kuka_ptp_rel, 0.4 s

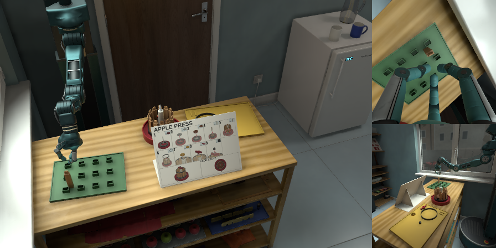R joints 12 62 59 4 -88 147, 678 -157 178, -8 -28 -96, -95 -27 15, 17, tips 0 -17 152, 14 8 152, -14 8 152. Torso joints 598. Base. Camera 1909 -59 1344, -71 26 -65, 35 94 -1

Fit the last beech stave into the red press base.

PTP_REL {A1 0.94, A2 6.07, A3 -16.43, A4 -3.54, A5 8.43, A6 1.20}
GRIP(16.7)
